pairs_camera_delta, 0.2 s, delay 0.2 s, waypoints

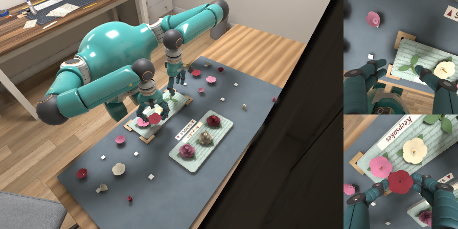R -68 11 833, 9 64 77, 97 -24 9, 47, tips 0 -33 146, 12 31 147, -12 31 147. L 21 -124 936, 8 62 78, -43 73 -54, 59, tips 0 39 146, 12 -38 146, -12 -38 146. Base. Camera 715, -7 -64 -77

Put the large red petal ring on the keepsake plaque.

R: position x=+50 y=-72 z=+55 rotation rx=+0.4 ry=+0.5 rz=+0.5 grip=-4 thumb thumb_x=+0 thumb_y=+2 thumb_z=+0 index index_x=+0 index_y=-2 index_z=-1 middle middle_x=+0 middle_y=-1 middle_z=-1 | L: position x=+60 y=-72 z=+54 rotation rx=+2.2 ry=+15.8 rz=+18.1 grip=+1 thumb thumb_x=+0 thumb_y=+0 thumb_z=+0 index index_x=+0 index_y=+0 index_z=+0 middle middle_x=+0 middle_y=+0 middle_z=+0 | base forward=+0 left=+0 turn_left=+0.0
